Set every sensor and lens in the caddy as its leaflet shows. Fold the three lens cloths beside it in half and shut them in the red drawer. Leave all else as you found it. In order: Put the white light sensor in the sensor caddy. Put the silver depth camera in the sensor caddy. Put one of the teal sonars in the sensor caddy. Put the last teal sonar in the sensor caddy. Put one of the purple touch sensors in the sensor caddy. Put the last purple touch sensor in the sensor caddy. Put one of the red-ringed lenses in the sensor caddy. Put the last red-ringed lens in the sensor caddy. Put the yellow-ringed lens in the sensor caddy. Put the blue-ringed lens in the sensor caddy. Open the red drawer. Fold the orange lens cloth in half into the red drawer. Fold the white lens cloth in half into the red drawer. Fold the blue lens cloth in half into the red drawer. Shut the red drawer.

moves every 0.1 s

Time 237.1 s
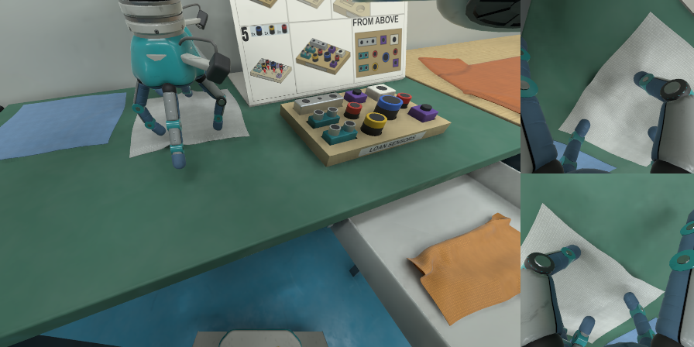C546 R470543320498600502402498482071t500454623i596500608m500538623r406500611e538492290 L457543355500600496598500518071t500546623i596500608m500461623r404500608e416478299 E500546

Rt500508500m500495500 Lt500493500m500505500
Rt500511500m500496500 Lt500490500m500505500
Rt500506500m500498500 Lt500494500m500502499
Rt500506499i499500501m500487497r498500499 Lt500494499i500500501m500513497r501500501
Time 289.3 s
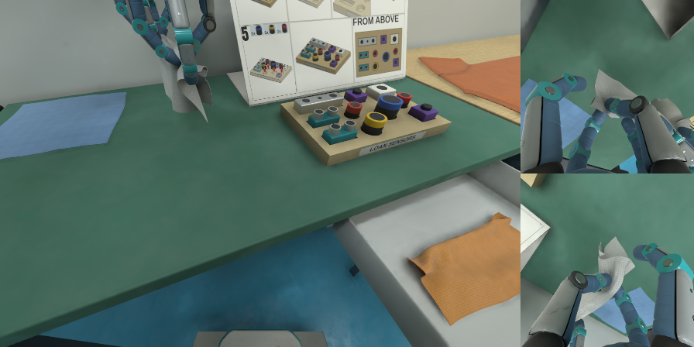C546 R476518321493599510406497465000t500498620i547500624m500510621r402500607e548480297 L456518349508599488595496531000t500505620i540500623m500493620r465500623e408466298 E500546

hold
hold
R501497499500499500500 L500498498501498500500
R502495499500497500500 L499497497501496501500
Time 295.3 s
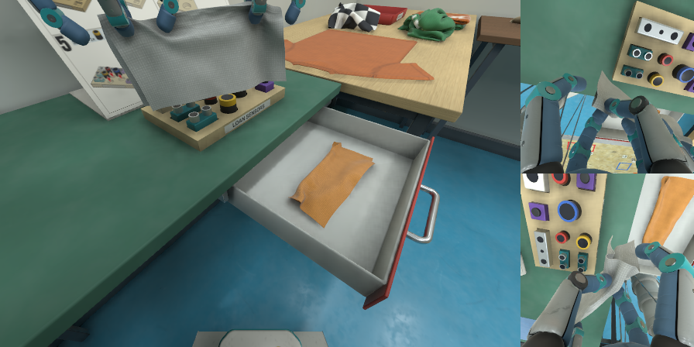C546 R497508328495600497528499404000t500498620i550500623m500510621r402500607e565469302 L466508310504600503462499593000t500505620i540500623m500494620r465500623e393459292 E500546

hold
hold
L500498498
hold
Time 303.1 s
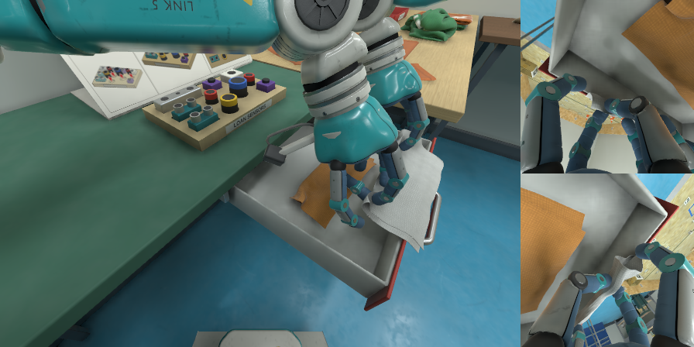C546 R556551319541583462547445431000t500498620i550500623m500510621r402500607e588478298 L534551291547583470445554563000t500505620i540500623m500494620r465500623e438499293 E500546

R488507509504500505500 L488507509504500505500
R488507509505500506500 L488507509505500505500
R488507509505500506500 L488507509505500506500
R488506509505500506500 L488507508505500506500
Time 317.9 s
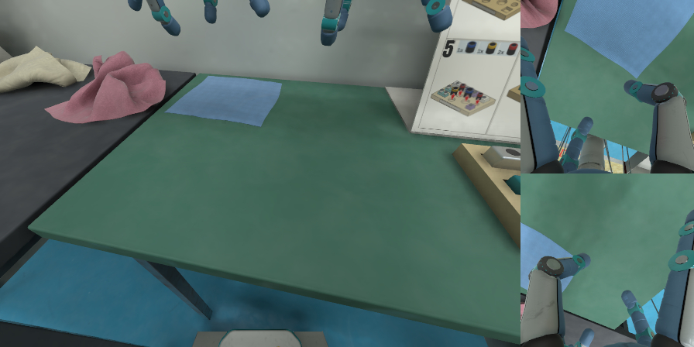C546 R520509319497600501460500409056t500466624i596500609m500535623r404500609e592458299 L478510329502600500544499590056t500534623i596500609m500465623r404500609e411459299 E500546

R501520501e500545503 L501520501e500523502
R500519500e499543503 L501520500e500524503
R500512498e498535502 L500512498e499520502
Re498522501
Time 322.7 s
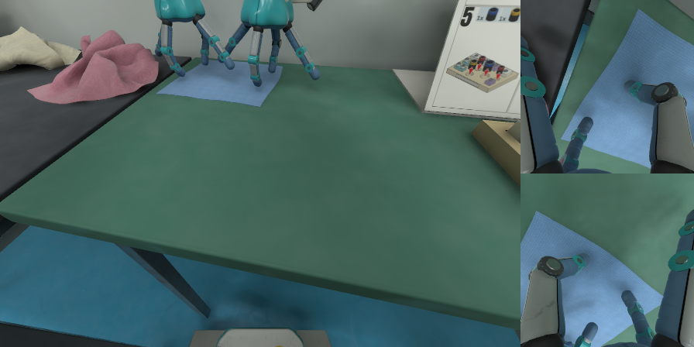C546 R502534353498600500459500409056t500466624i596500609m500535623r404500609e553476300 L463534363502600499548500588056t500534623i596500609m500465623r404500609e426473302 E500546

R500505499 L499504499
R500503499 L499502499
R500502499 L501501499
hold
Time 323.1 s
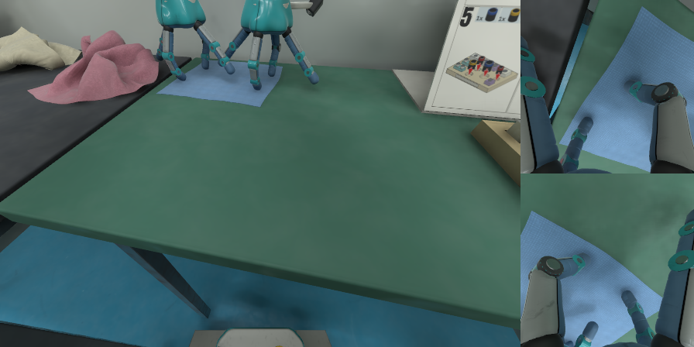C546 R502536353498600500459500409056t500465624i596500609m500535623r404500609e553477300 L463536363502600499548500588056t500534623i596500609m500465623r404500609e426473302 E500546

Rt500500499
hold
L501500499501500500500
Lm500500501
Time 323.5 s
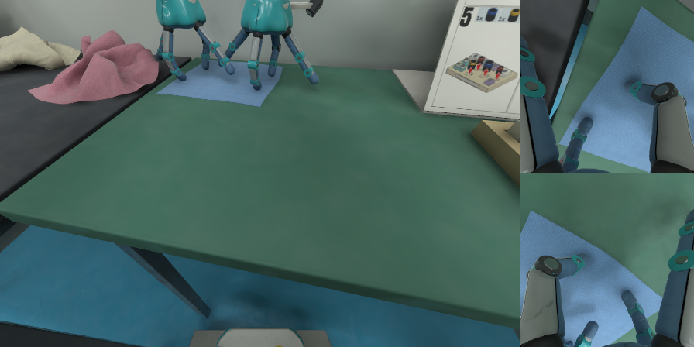C546 R502536353498600500459499409056t500465623i596500609m500535623r404500609e553477300 L463536363501600500548500588056t500534623i596500609m500465623r404500609e426473302 E500546

Rm500500501
Rt500503501m500497501 Lt500496500m500503501
Rt500511501m500489501 Lt500488500m500512500
Rt500511500m500489500 Lt500488500
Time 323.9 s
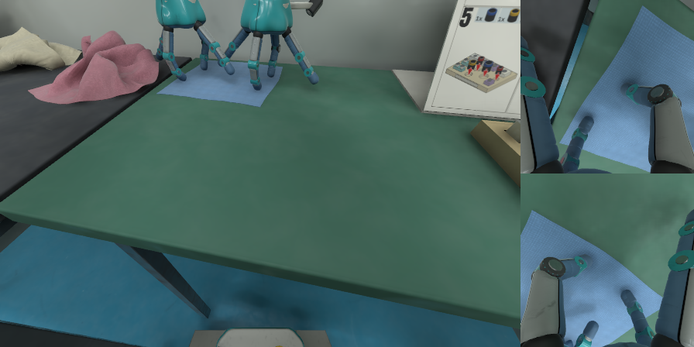C546 R502536353498600500460499409049t500471624i596500609m500533624r404500609e553477300 L463536363501600500548500588046t500527623i596500609m500468624r404500609e425473302 E500546

Rt500513500m500496500 Lt500493500m500505500
Rt500509496i499500500m500483494r502500501 Lt500493497i499500501m500513496r501500501
Rt500516492i497500502m500470487r504500503 L500501501t500496500i500500499m500502500r499500500
Rt500521487i495500504m500462479r505500504 Lt500493497i499500500m500511496r501500501
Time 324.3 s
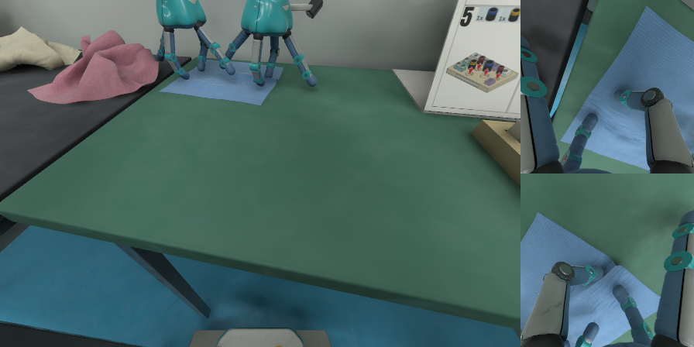C546 R502536353498600500459499409021t500484620i593500612m500519619r406500610e553477300 L463536363501600499548500588032t500519622i595500609m500474622r404500609e425473302 E500546

Ri495500504m500474485r505500504 Lt500486493i498500502m500522490r505500504
R500498499t500509496i496500503m500488495r505500504 Lt500501501i502500498m500503501r501500500
Rt500488508i508500493m500515511r495500496 L500498499500500500500m500498504r497500497
Rt500496504i507500494m500505506r497500498 Lt500504503m500497503
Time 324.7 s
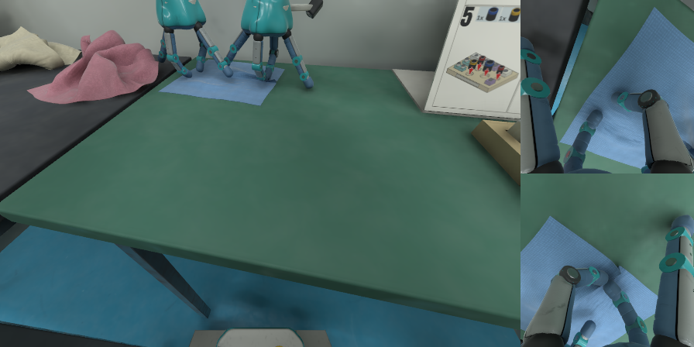C546 R502536353498600500459500409004t500489619i589500615m500507617r408500612e553477300 L463536363502600500548500588021t500517622i593500611m500483622r408500613e425474302 E500546

Rt500504500i503500497m500496501r504500503 Lt500492497i500500499m500511495r498500498
Rt500493503i506500495m500510505r497500497 Lt500494498i497500503m500507497r502500502
Lt500505502i502500498m500496503r497500497
Lt500508503i506500495r496500497
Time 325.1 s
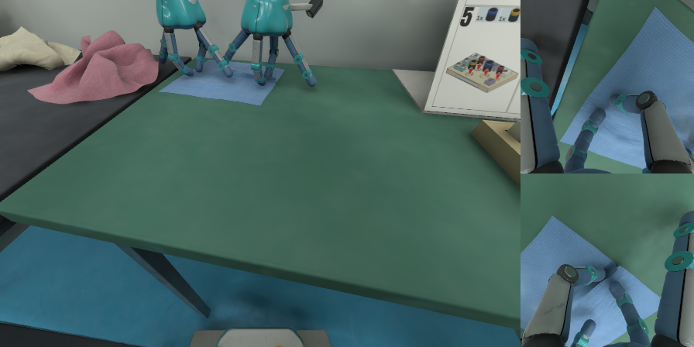C546 R502536353498600500459500409014t500486621i594500611m500513621r406500610e553477300 L463536363502600500548500588016t500515622i592500612m500486621r409500613e425474302 E500546

Rt500492503m500508503 Li505500495m500493503r495500496
Rt500493502i502500498m500507502 Li503500497r496500497
Rt500493502 Lm500496501
Rm500507502
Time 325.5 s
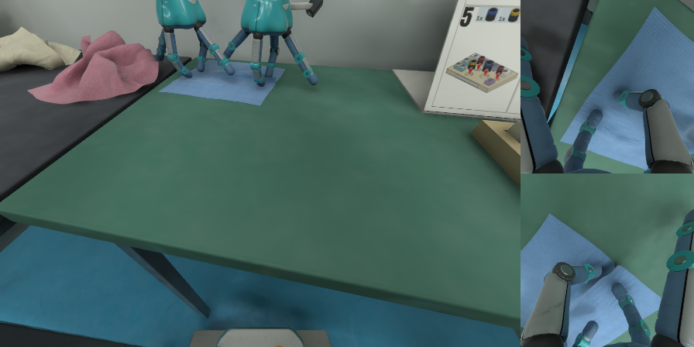C546 R502536353498600500459500409022t500482622i595500610m500517622r404500608e553477300 L463536363502600500548500588022t500518623i596500608m500483622r405500609e425473302 E500546

Ri502500498 Lt500502501m500497501r499500499
Rt500495502 Lm500496502
Rm500506502
Rm500506503 Lt500496500m500503501
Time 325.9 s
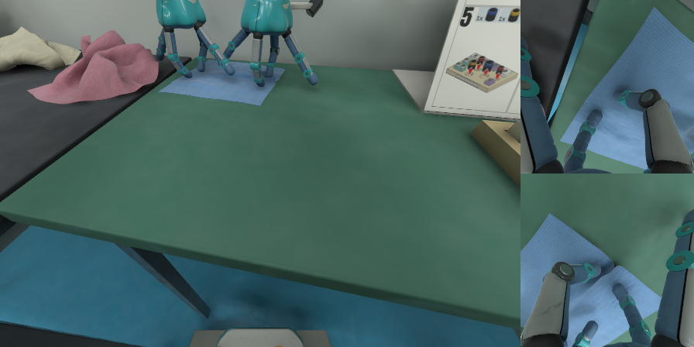C546 R502536353498600500459500409024t500481622i594500610m500518622r404500608e553477300 L463536363502600500548500588023t500519623i596500608m500482623r405500610e425473302 E500546

Lt500495500
R501501500t500496503 Lt500495500m500504500
Rt500497502 Lt500495500m500505500
R501502501 Lt500495500m500506500
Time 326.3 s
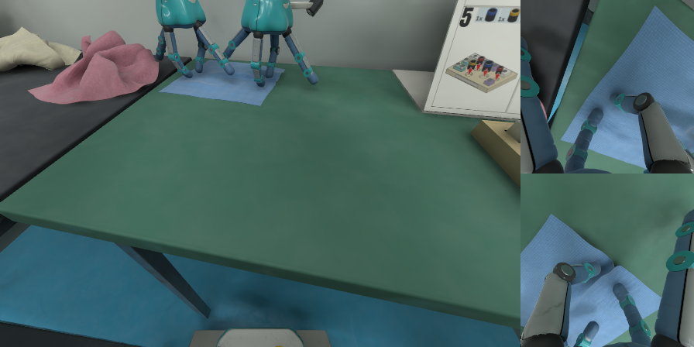C546 R502536353498600501459500409025t500481624i594500610m500519623r404500608e553477300 L463536363501600499548500588014t500512623i596500608m500484624r405500610e425473302 E500546

L500501501t500495500m500501500
R501502501 Lt500495500
Rt500497501 Lt500495500
R501502502500500499500 Lt500495500m500501499
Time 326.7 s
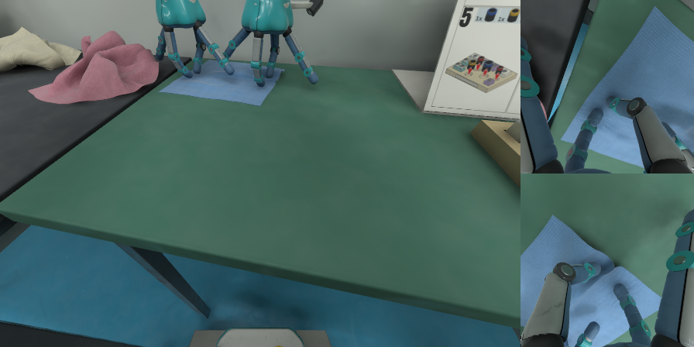C546 R502536354498600500459500409027t500480624i595500610m500520624r404500608e552477300 L463536363501600499548500588009t500506623i596500608m500484624r405500610e426473302 E500546

L500502501t500495500
Rt500498501 Lt500495500
Rt500499501m500502501 Lt500496499m500504499
Rm500501501 Lt500489492i498500502m500518491r501500500
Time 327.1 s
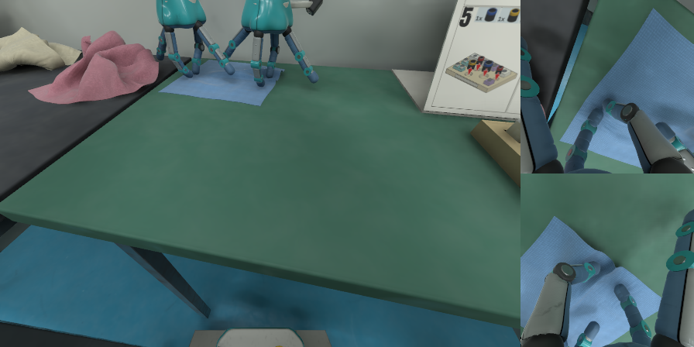C546 R502536354499600500460500409028t500480624i595500610m500521624r404500608e551477300 L463536363502600500548500588002t500501623i596500608m500486623r405500610e426473302 E500546

Rt500499500 Lt500481485i496500503m500529481r503500503
Rm500500501 Lt500480483i495500504m500530477r505500504
Rt500500499 L501498500t500483486i496500503m500528479
Rm500499500 L500496500t500496494i500500501m500516489r501500500
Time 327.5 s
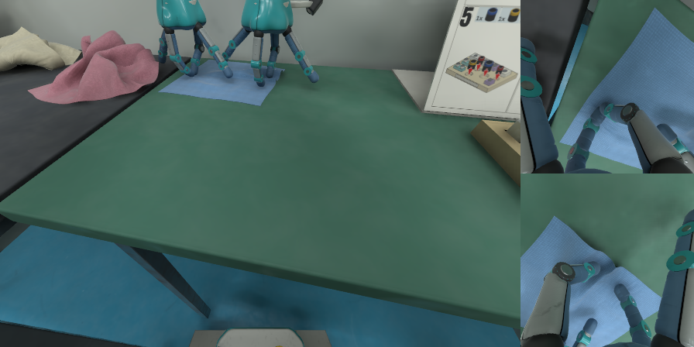C546 R502536354499600500460500409028t500480623i595500610m500521624r404500608e551477300 L463536363502600500548500588000t500498620i591500612m500490621r410500614e426474302 E500546

R501501501t500501500 L500495500t500515501i503500498m500497499r496500496
Rt500501500m500498500 L500494500t500525503i504500496m500485502r493500494
Rt500501500 L500493500t500521503i503500497
Rm500497500 L500493499t500514502m500487503
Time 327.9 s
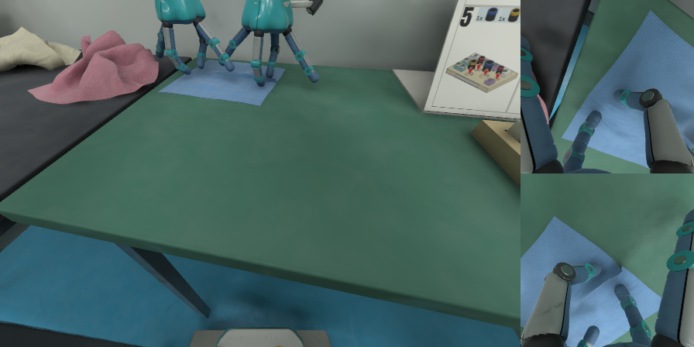C546 R502536354499600500460499409028t500481623i595500610m500522624r404500608e551477300 L463534363502600500548500588028t500521623i595500609m500479622r404500609e426473302 E500546

Rm500496500 L500494499
Rm500496499 L500495500
R501502500m500495499
R501503500 L500498500
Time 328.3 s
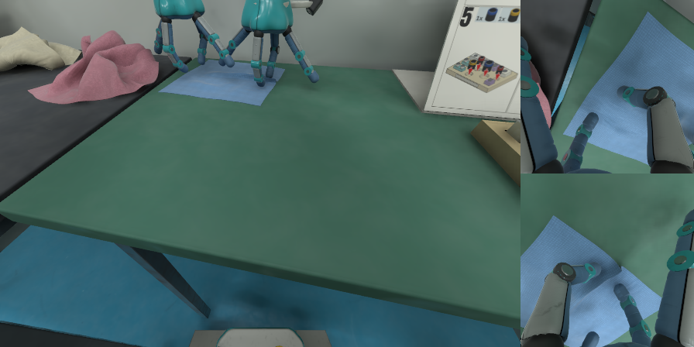C546 R502536354499600500460499408027t500481623i595500610m500521624r404500608e551477300 L463533363502600500548500588036t500525623i596500608m500475623r404500608e425472302 E500546

R501503501m500495499 L500498499
hold
L500499500
Rm500494498
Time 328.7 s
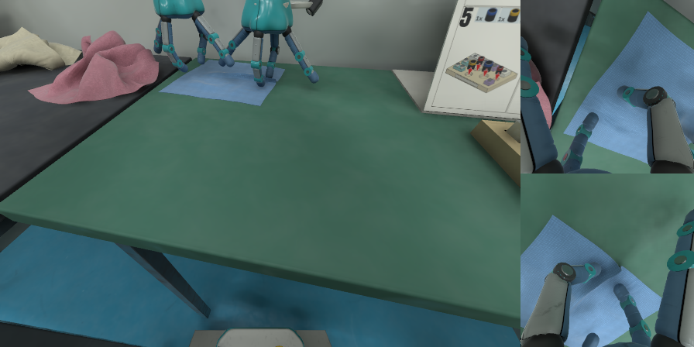C546 R502536354499600500460499408026t500481623i595500610m500520624r404500608e551477300 L463533363502600500548500588036t500525623i596500608m500475623r404500608e425472302 E500546

hold
hold
hold
hold
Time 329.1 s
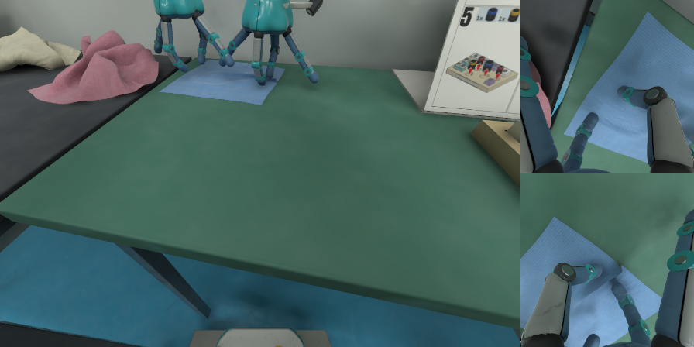C546 R502536354499600500459500409020t500482622i595500610m500516622r404500608e551477300 L463533363502600500548500588036t500525623i596500608m500475623r404500608e425472302 E500546

hold
Rm500499500
Rt500498501
R500501499m500501500
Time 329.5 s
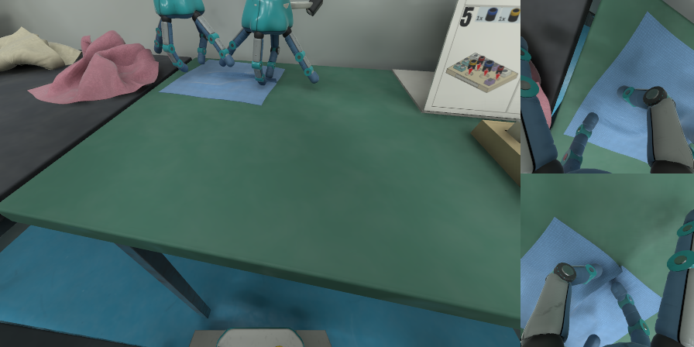C546 R502536354499600501459500409020t500483622i595500610m500516622r404500608e551477300 L463533363502600500548500588036t500525623i596500608m500475623r404500608e425472302 E500546

R500500499t500497501
Rm500502501
R501499500t500497502m500503501
hold
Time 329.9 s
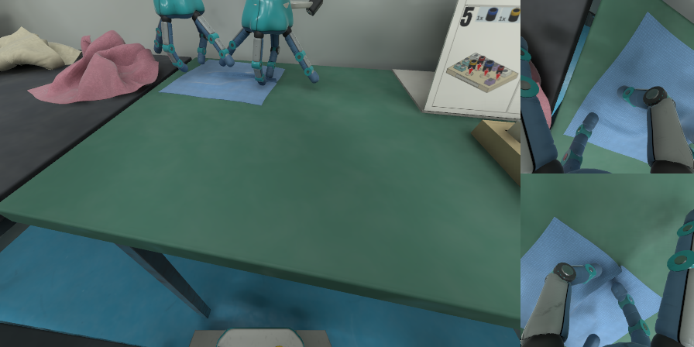C546 R502536354499600500459500409021t500482623i595500609m500517622r404500608e551477300 L463533363502600500548500588036t500525623i596500608m500475623r404500608e425472302 E500546

Rm500503501
hold
Rt500496501
hold
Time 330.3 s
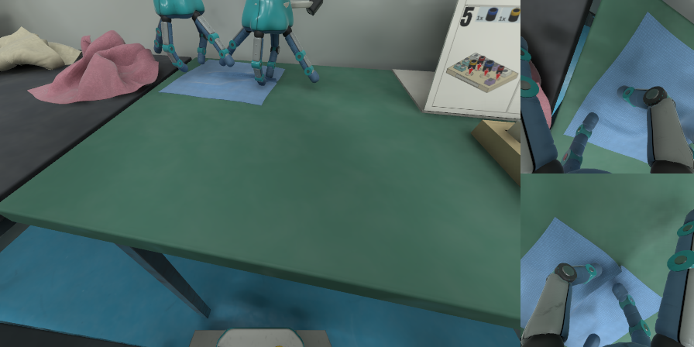C546 R503536354499600500459500409023t500482623i595500609m500518623r404500608e551477300 L463533363502600500548500588036t500525623i596500608m500475623r404500608e425472302 E500546

hold
R500500500
hold
hold
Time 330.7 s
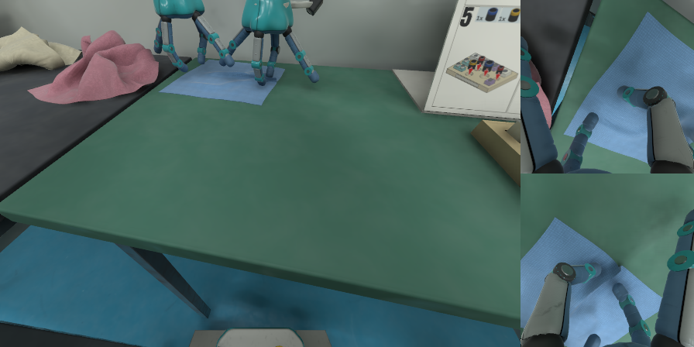C546 R503536354499600500459500409024t500481623i595500609m500518623r404500608e551477300 L463533363502600500548500588036t500525623i596500608m500475623r404500608e425472302 E500546

R500499500
R500498500
hold
hold
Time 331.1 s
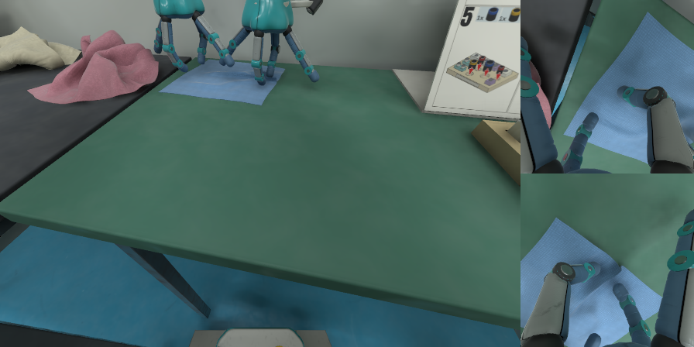C546 R503536354499600500459500409026t500480624i595500609m500519623r404500608e551477300 L463533363502600499548500588036t500525623i596500608m500475623r404500608e425472302 E500546

hold
Rt500513498m500493499
Rt500515496m500489496
Rt500516495m500489496
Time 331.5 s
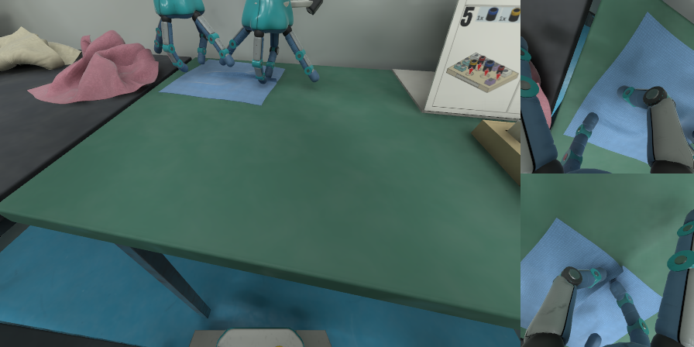C546 R503536354499600500459500409007t500492621i595500609m500512621r404500608e551477300 L463533363502600500548500588036t500525623i596500608m500475623r404500608e425472302 E500546

Rt500515493m500489495
Rt500511495m500490496
Rm500490495
hold
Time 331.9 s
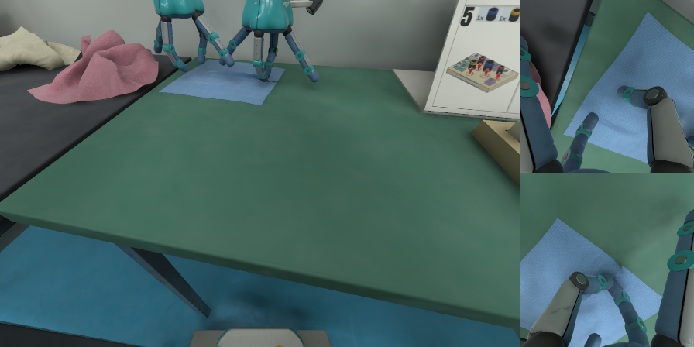C546 R502536354499600500459500409000t500500618i595500609m500508620r404500608e551477300 L463533363502600500548500588036t500525623i596500608m500475623r404500608e425472302 E500546

Rm500489494
hold
hold
R501497499t500481505m500513503
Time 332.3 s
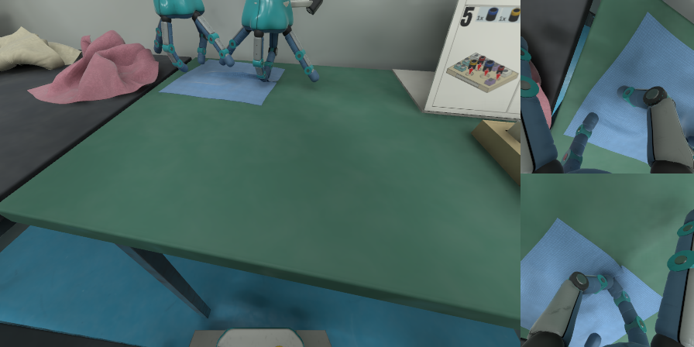C546 R502535354499600500459500409000t500499619i595500609m500508620r404500608e551477300 L463533363502600500548500588036t500525623i596500608m500475623r404500608e425472302 E500546

R501496498t500468505m500523503
R501495498t500470504m500521503
R500494498t500488501m500510501
R499494497t500501500
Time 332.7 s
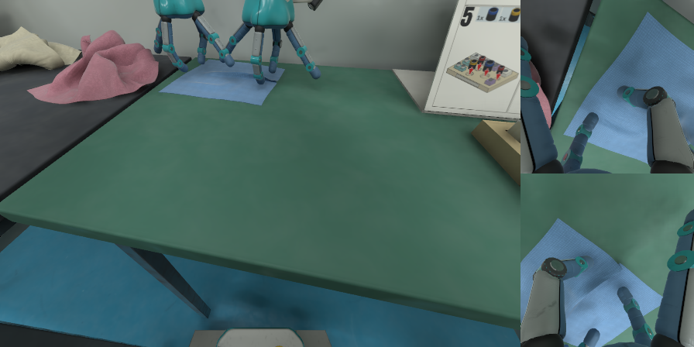C546 R503534354499600500459500409043t500470624i595500609m500527623r404500608e552476300 L463533363502600500548500588036t500525623i596500608m500475623r404500608e425472302 E500546

R499496496m500499500
R499498495
R499498495
R499498495
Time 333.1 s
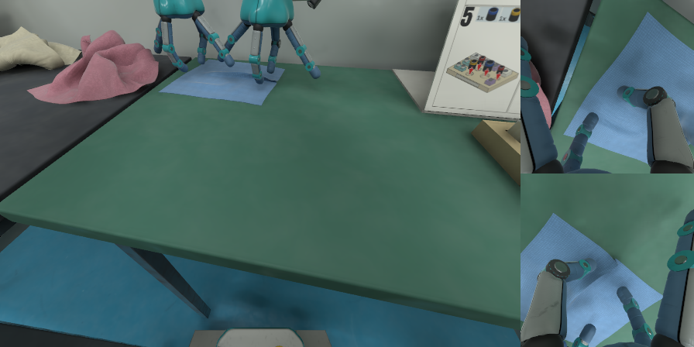C546 R502533352499600500459500409039t500474624i595500609m500526623r404500608e554476300 L463533363502600500548500588036t500525623i596500608m500475623r404500608e425472302 E500546

R499499494
R499501495
R499502496
R499502497
